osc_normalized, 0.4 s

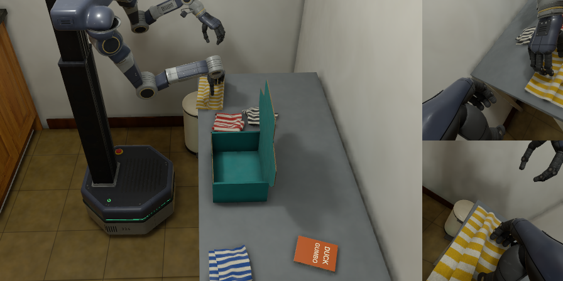R 478 28 828, 1 3 -100, 8 100 3, 64, tips 15 7 125, 21 86 126, 4 86 125, -13 86 121, -27 88 109. L 483 253 943, 12 -7 -99, -86 49 -14, 42, tips 15 -18 124, 21 -76 125, 4 -76 125, -13 -76 122, -28 -78 110. Base. Camera 455 -1609 2044, 1 72 -69, 100 -1 0

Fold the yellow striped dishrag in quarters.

[-0.006, 0.001, -0.060, 0.000, 0.000, 0.000, -0.34, 0.000, 0.000, 0.000, 0.000, 0.000, 0.000, 0.000, 0.000, 0.000, 0.000, 0.000, 0.000, 0.000, 0.000, 0.000, 0.000, 0.000, 0.000, 0.000, 0.000, 0.000, 0.11, 0.000, 0.000, 0.000, 0.000, 0.000, 0.000, 0.000, 0.000, 0.000, 0.000, 0.000, 0.000, 0.000, 0.000, 0.000, 0.000, 0.000, 0.000]
